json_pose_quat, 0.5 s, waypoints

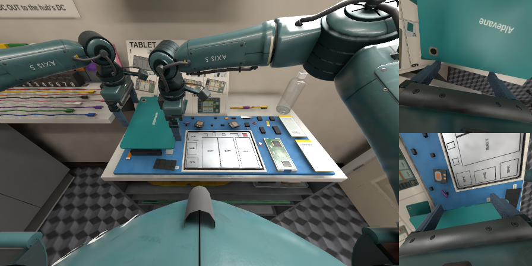R 451 67 85, 13 -2 -99, -99 1 -13, 110. L 512 254 92, 13 2 -99, -99 1 -13, 110. Base. Head 0 46. Camera 110 0 388, 70 0 -72, 0 -100 0
{"right": {"position": [0.451, 0.067, 0.085], "rotation": [0.040, -0.703, 0.708, -0.053], "gripper": 0.110}, "left": {"position": [0.512, 0.254, 0.092], "rotation": [0.053, -0.704, 0.707, -0.036], "gripper": 0.110}, "base": [0.000, 0.000, 0.000], "head": [0.000, 0.799]}

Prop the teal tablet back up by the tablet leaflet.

{"right": {"position": [0.530, 0.009, 0.120], "rotation": [0.199, -0.680, 0.678, -0.195]}, "left": {"position": [0.581, 0.186, 0.151], "rotation": [0.198, -0.677, 0.682, -0.194]}}
